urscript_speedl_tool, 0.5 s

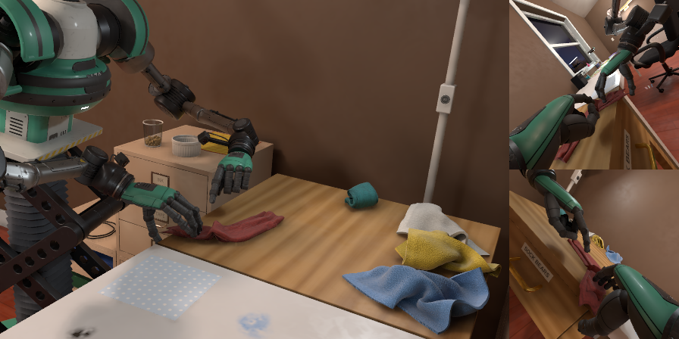R -130 495 993, 41 91 -5, 90 -41 -12, 76, tips 15 3 125, 21 94 125, 4 94 125, -13 92 122, -27 93 108. L -41 469 1103, -7 87 -49, 12 50 86, 0, tips 33 -78 95, 28 -110 121, 5 -41 64, -10 -37 59, -22 -38 54. Base. Camera 670, 2 33 94, 100 -7 0

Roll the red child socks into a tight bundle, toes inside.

speedl(in_tool([0.000, 0.006, 0.003, 0.03, 0.01, 0.00]), a=5) # right
rq_move(47) # right
set_thumb([0.000, -0.003, 0.000]) # right
set_index([0.000, -0.001, 0.001]) # right
set_middle([0.000, -0.001, 0.000]) # right
set_ring([0.000, 0.002, 0.000]) # right
set_little([0.000, 0.003, 0.000]) # right
speedl(in_tool([0.000, 0.000, 0.000, 0.00, 0.00, 0.00]), a=5) # left
rq_move(255) # left
set_thumb([0.000, 0.000, 0.000]) # left
set_index([0.000, 0.000, 0.000]) # left
set_middle([0.000, 0.000, 0.000]) # left
set_ring([0.000, 0.000, 0.000]) # left
set_little([0.000, 0.000, 0.000]) # left
set_base([0.000, 0.000, 0.000])
